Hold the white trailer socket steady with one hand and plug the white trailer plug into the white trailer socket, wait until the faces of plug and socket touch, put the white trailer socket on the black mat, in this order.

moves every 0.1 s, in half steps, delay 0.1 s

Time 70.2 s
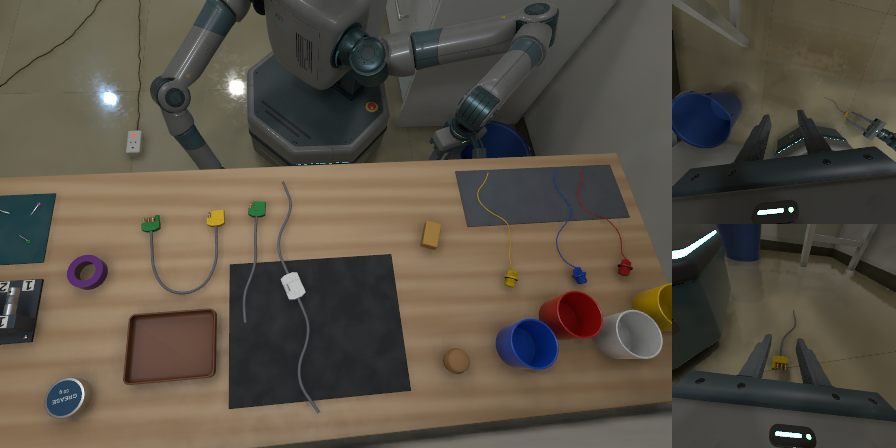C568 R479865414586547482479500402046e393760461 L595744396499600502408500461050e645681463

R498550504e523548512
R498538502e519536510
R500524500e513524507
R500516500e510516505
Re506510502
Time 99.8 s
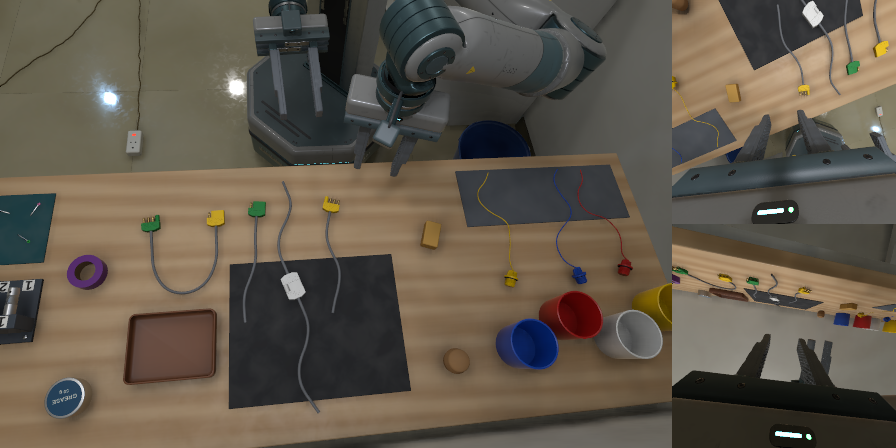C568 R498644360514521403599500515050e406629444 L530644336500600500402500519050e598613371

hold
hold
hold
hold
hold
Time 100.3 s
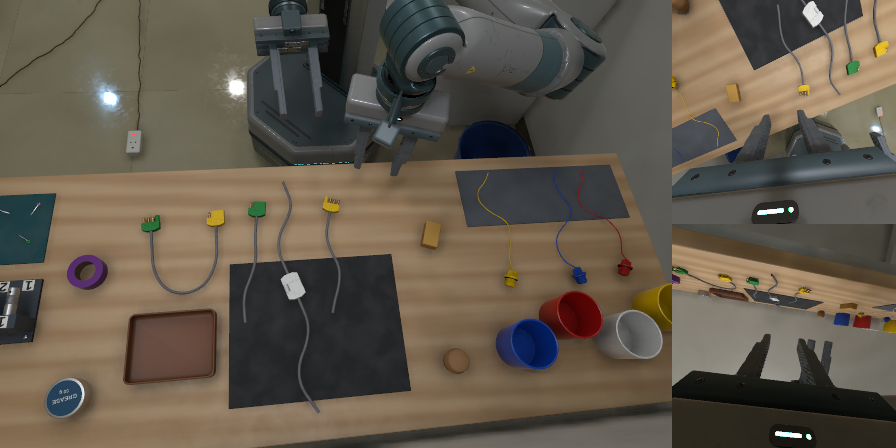C568 R498644360514521403599500515050e406629444 L530644336500600500402500519050e598613371

hold
hold
hold
hold
hold
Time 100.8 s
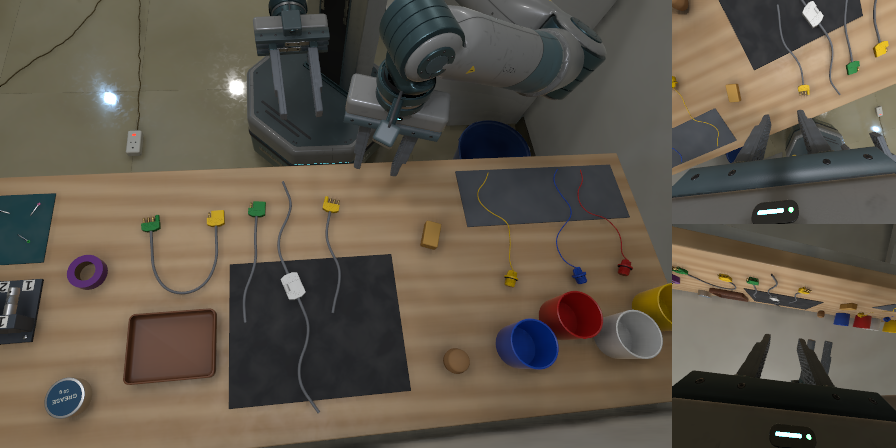C568 R498644360514521403599500515050e406629444 L530644336500600500402500519050e598613371

hold
hold
hold
hold
hold
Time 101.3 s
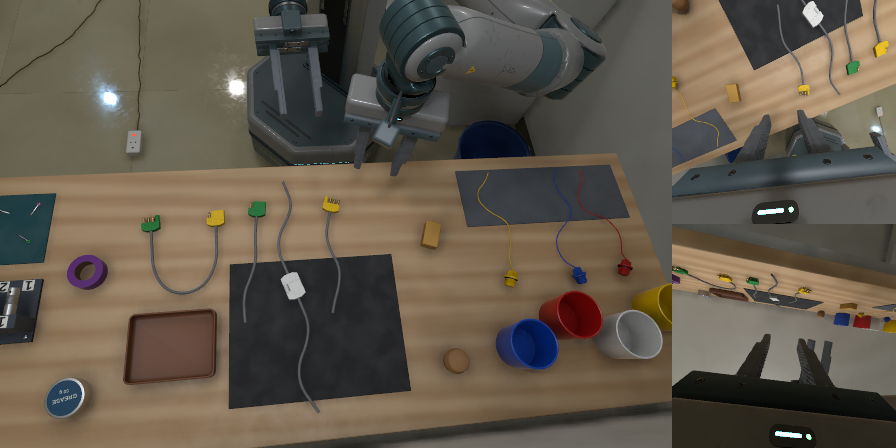C568 R498644360514521403599500515050e406629444 L530644336500600500402500519050e598613371

done
